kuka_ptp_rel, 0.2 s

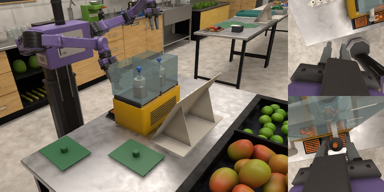R joints 107 20 73 103 -81 -87 113, 531 -5 227, 48 -1 -88, -1 -100 0, 49. L joints 132 79 79 96 -31 -128 42, 475 428 427, 27 -12 -96, -40 -92 0, 26. Torso joints 736. Base. Camera 1455 -805 718, -60 66 -45, 76 65 -4

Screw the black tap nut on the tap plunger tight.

R: PTP_REL {A1 -3.90, A2 6.58, A3 3.55, A4 1.59, A5 -0.56, A6 8.91, A7 -27.08}
L: PTP_REL {A1 0.09, A2 -0.05, A3 0.02, A4 -0.03, A5 0.12, A6 -0.14, A7 0.12}
